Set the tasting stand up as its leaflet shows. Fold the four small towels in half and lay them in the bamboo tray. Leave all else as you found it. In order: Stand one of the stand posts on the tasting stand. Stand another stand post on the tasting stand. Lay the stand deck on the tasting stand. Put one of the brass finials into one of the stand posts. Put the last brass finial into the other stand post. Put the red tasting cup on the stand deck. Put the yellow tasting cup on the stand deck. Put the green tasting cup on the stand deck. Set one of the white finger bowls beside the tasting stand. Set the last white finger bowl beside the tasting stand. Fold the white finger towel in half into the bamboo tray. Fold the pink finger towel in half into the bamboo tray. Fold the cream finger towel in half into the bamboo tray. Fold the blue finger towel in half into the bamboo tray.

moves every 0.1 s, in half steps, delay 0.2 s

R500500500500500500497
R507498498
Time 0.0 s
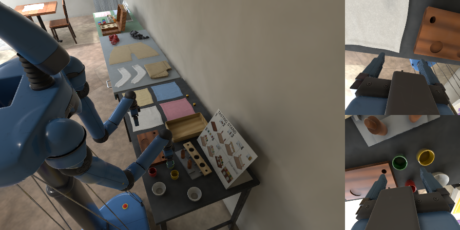C543 R480778442500600500531500405094e431730380 L420771525500600500531500405094e379736460

R519496494500500500487
R536492488
R558486481500500500482
R570484479
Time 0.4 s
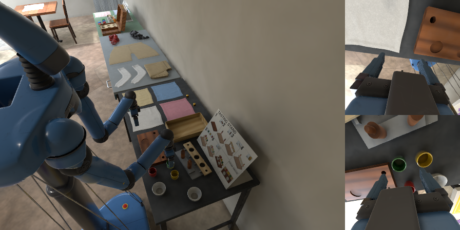C543 R485777440500600500531500405081e433729380 L420771525500600500531500405094e379736460

R573486480500500500494
R572486488
R569488498500500500495
R562492506
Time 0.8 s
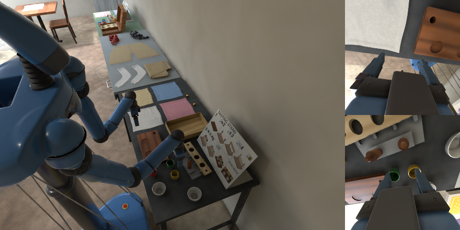C543 R501774437500600500531500405066e443725383 L420771525500600500531500405094e379736460

R556494510
R545496510
R531496507
R516498504
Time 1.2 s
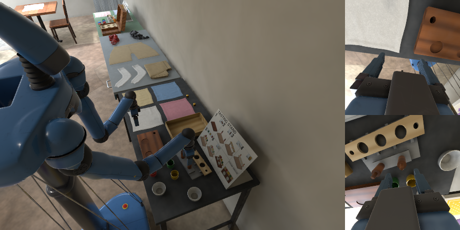C543 R514773438499600500531500405061e452718388 L420771525500600500531500405094e379736460

R504498501501500498500
hold
hold
R500500500500500500497
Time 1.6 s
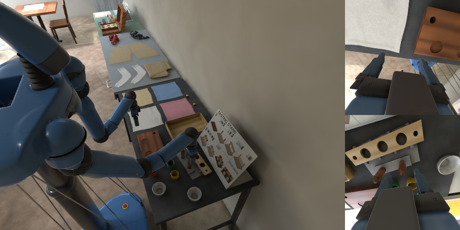C543 R516773439500600500531500405061e454717388 L420771525500600500531500405094e379736460

R500506500
R500516500
R500528500500500500497
R500536500500500500493
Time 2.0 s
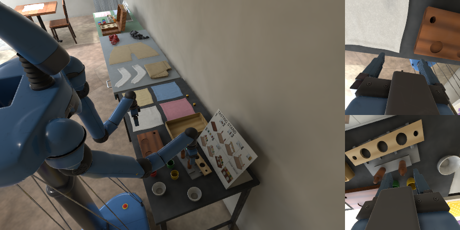C543 R516774439500600500531500405058e454717388 L420771525500600500531500405094e379736460

R499542497
R499544497500500500496
R500544500
R500540500
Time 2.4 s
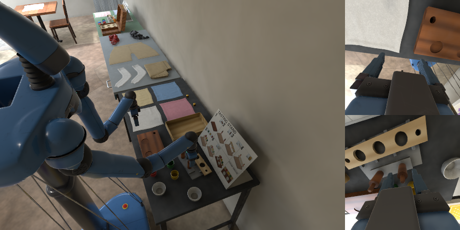C543 R516784439499600500531500405047e454717389 L420771525500600500531500405094e379736460

R500528500
R500516500
R500508500
hold
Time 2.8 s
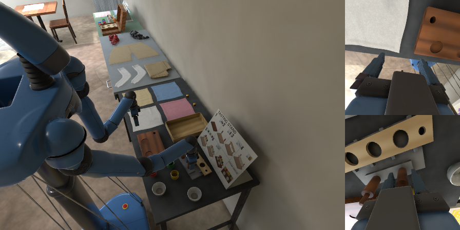C543 R516790439500600500531500405047e455716390 L420771525500600500531500405094e379736460

hold
R500498500501500498460
R500500500500500500460
R500500500500500500460
hold
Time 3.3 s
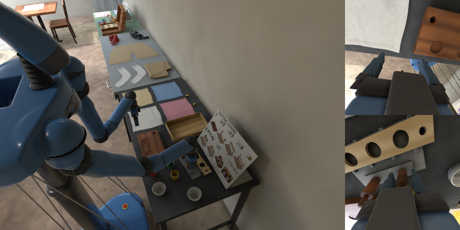C543 R516791439500600500531500405047e455716390 L420771525500600500531500405094e379736460

hold
R498500499500500500467
hold
hold
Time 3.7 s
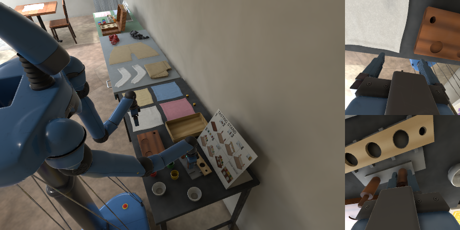C543 R516791439500600500531500405027e455716389 L420771525500600500531500405094e379736460

R500500500
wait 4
R500496500
R500490500
R500482500
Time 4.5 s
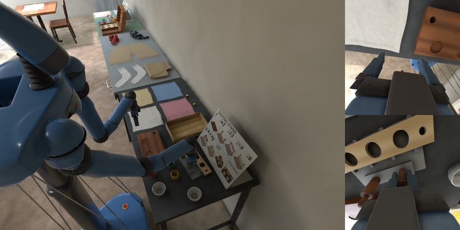C543 R516791439500600500531500405027e455716389 L420771525500600500531500405094e379736460

R500476500
R500470500
R498464499
R498458499
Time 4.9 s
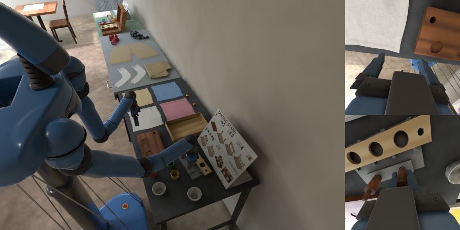C543 R516786439500600500531500405027e454717389 L420771525500600500531500405094e379736460

R497454501
R485458507
R469468514
R452482521
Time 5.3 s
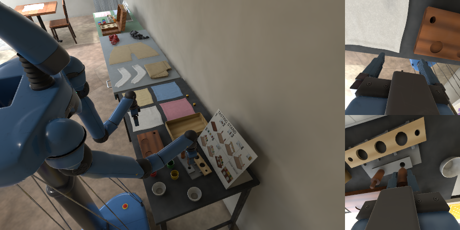C543 R514776439500600500531500405027e452718388 L420771525500600500531500405094e379736460

R439492527
R433498531
R433500533
R433500533
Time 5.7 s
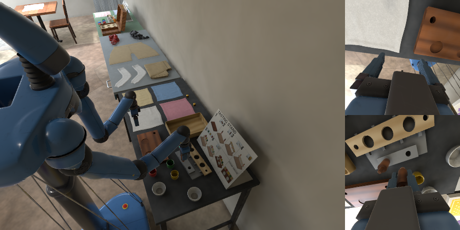C543 R502774445500600500531500405027e445721389 L420771525500600500531500405094e379736460

R431500532
R431500532
R431500530
R436500530
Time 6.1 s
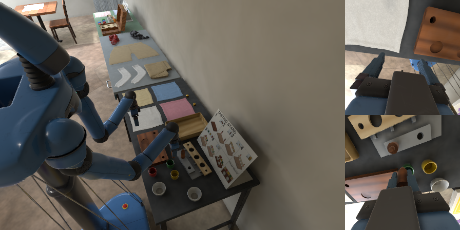C543 R486774452500600500531500405027e438724389 L420771525500600500531500405094e379736460

R441504527
R456512520
R474518512
R490516505
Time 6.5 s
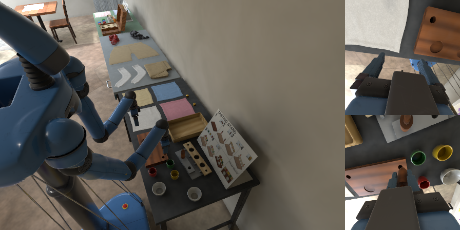C543 R474775458500600500531500405027e432725390 L420771525500600500531500405094e379736460

R497512501
R500506500
hold
hold
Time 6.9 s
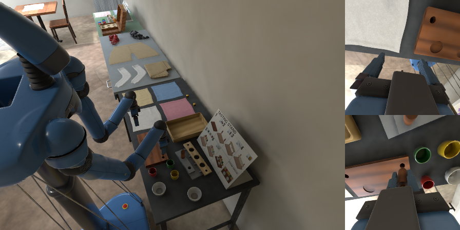C543 R472778459500600500531500405027e432726390 L420771525500600500531500405094e379736460

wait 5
R500504500
R500508500
R498516499
R498522499
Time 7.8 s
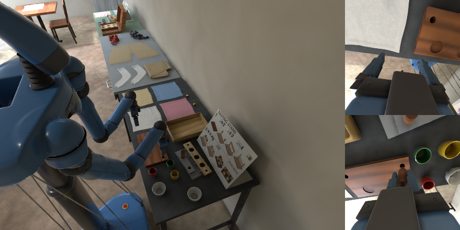C543 R472779459500600500531500405027e432726390 L420771525500600500531500405094e379736460

R500522500
R500520500
R500516500
R500514500
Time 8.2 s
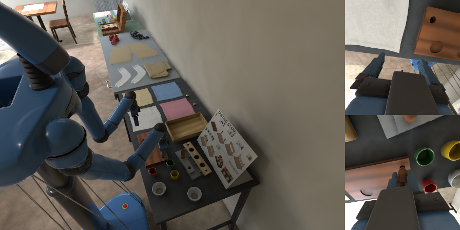C543 R472784459500600500531500405027e432726390 L420771525500600500531500405094e379736460

R500512500
R500510500
R500510500
R500510500
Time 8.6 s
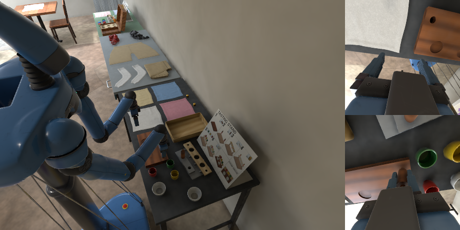C543 R472787459500600500531500405027e432726390 L420771525500600500531500405094e379736460

R500510500
R500510500
R500506500
R498502499
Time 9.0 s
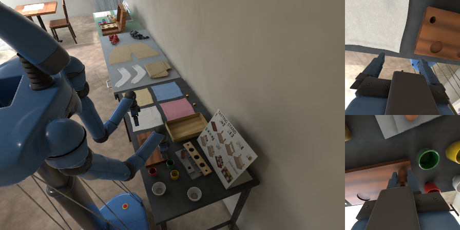C543 R472789459500600500531500405027e432726390 L420771525500600500531500405094e379736460

hold
R501500498
hold
R500500500
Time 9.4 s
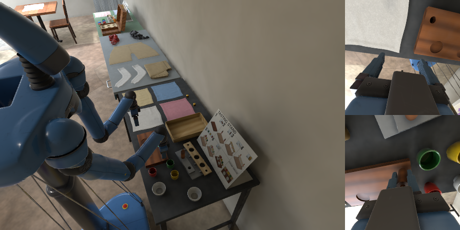C543 R472790459500600500531500405027e432726390 L420771525500600500531500405094e379736460

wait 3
R500502500
R500506500
R500508500
R500510500
R500512500
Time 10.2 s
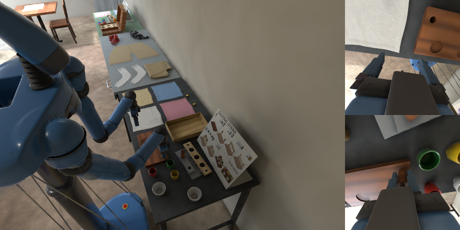C543 R472790459500600500531500405027e432726390 L420771525500600500531500405094e379736460

hold
R500514500
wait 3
R500512500
R500510500
R500506500
R500502500
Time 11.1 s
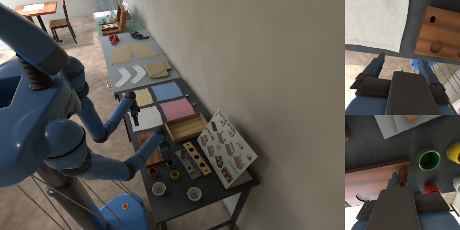C543 R472790459500600500531500405027e432726390 L420771525500600500531500405094e379736460

R500498500
R500494500
hold
hold
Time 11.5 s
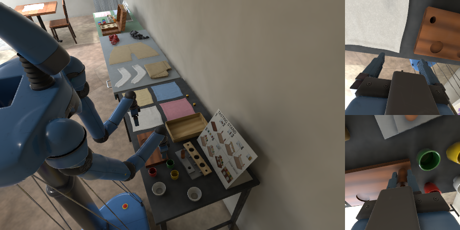C543 R472789459500600500531500405027e432726390 L420771525500600500531500405094e379737460

hold
hold
hold
R500494500
R498488499
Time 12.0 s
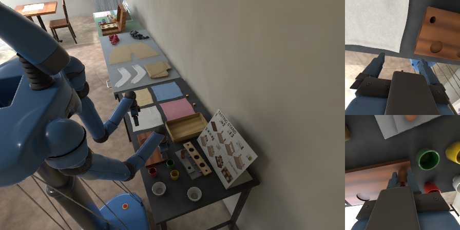C543 R472789459500600500531500405027e432726390 L420771525500600500531500405094e379736460

R498480499
R500476500
R500482500
R500492500
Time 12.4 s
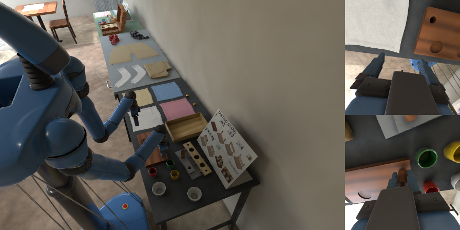C543 R472785459500600500531500405027e432726390 L420771525500600500531500405094e379736460

R500504500
R500512500
R500518500
R500520500
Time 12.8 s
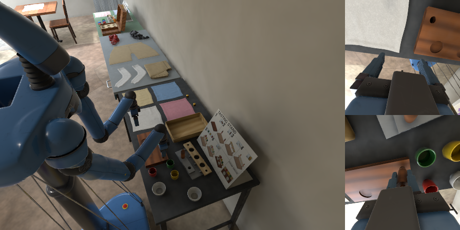C543 R472786459500600500531500405027e432726390 L420771525500600500531500405094e379736460

R500518500
R500516500
R500514500
R500514500
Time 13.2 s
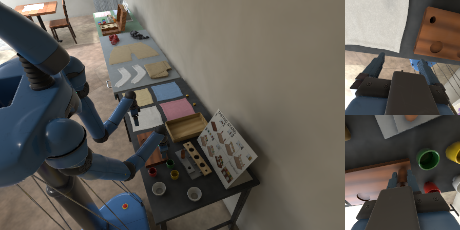C543 R472790459500600500531500405027e432726390 L420771525500600500531500405094e379736460

R498518499
R499524497
R499528497
R499528497
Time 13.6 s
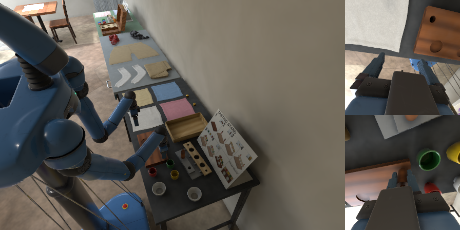C543 R472790459501600500531500405027e432725390 L420771524500600500531500405094e379736460

hold
R498522499
hold
hold
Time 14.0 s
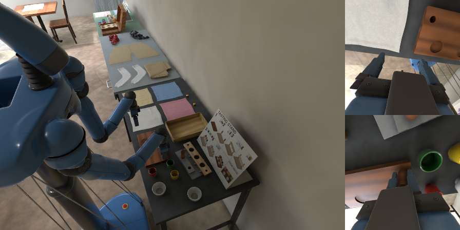C543 R472792459501600500531500405027e432725391 L420771525500600500531500405094e379736460

hold
R499516497
R499514497
R499508497
R499502497
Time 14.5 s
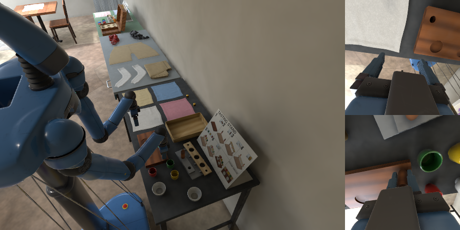C543 R472792459501600500531500405027e432725391 L420771525500600500531500405094e379736460

R499498497
R498496499
R498494499
hold
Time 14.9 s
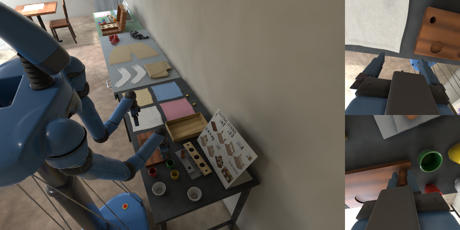C543 R472792459500600500531500405027e432726390 L420771525500600500531500405094e379737460

hold
R500500500
hold
hold
hold
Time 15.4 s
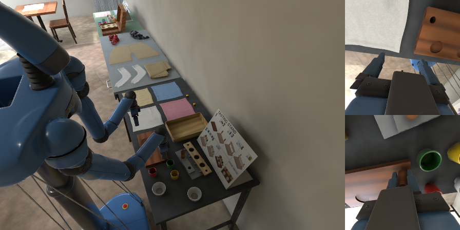C543 R472791459500600500531500405027e432726390 L420771525500600500531500405094e379736460

R500500500
R500502500
R500504500
hold
R500502500
hold
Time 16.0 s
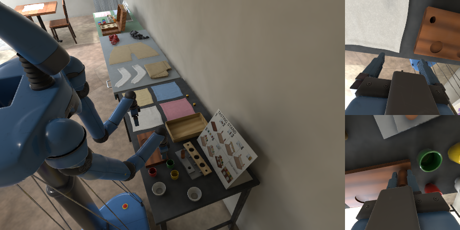C543 R472792459500600500531500405027e432726390 L420771525500600500531500405094e379736460

hold
hold
hold
R498502499500500500522
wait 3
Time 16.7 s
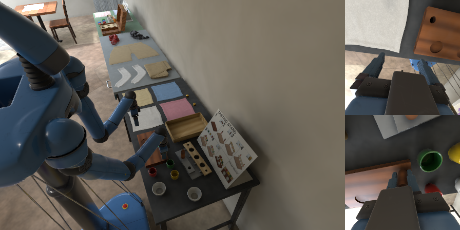C543 R472792459500600500531500405035e432726390 L420771525500600500531500405094e379736460

hold
hold
R500498500500500500507
hold
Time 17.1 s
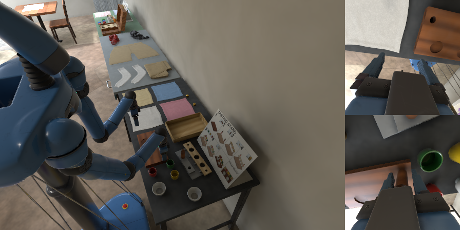C543 R472792459500600500531500405049e432726390 L420771525500600500531500405094e379736460

R500498500
hold
R500490500
R500478500
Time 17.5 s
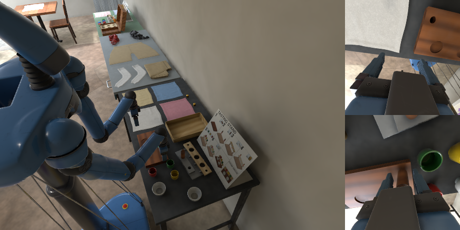C543 R472792459500600500531500405056e432726390 L420771525500600500531500405094e379736460

R500462500
R501446498
R501438498
R500440500
